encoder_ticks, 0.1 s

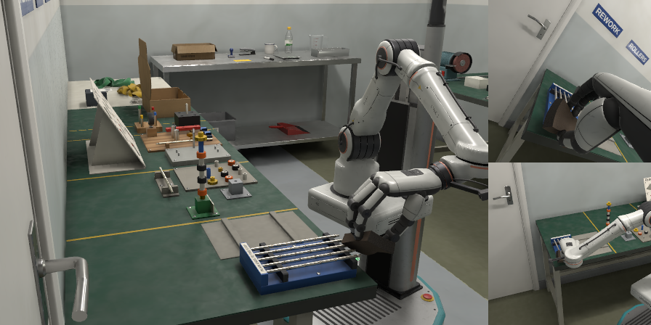R joints -68 26 95 -97 97 93, 497 435 84, 44 -19 -88, 77 -42 48, 44, tips 21 32 177, 30 98 178, 5 97 178, -18 90 173, -39 93 155. Torso joints 295. Base. Camera 1304 1077 600, -55 -77 -33, -81 58 0
1275,2340,3133,950,3154,3104,44,21,32,177,30,98,178,5,97,178,-18,90,173,-39,93,155,295,0,0,2048

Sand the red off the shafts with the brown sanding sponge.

1275,2345,3139,950,3150,3116,29,21,38,176,30,95,178,6,95,177,-18,91,173,-39,94,155,295,0,0,2048
